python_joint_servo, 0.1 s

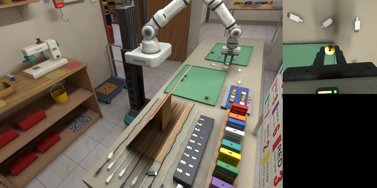R joints -12 46 92 0 41 -81, 636 122 77, 0 0 -100, 100 5 0, 27. Torso joints 573. Base. Camera 706 -1103 642, -47 65 -59, 84 53 -9
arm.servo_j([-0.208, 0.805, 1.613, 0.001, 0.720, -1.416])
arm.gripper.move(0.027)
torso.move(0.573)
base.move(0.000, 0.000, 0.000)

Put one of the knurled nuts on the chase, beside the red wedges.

arm.servo_j([-0.097, 0.843, 1.529, 0.003, 0.767, -1.833])
arm.gripper.move(0.017)
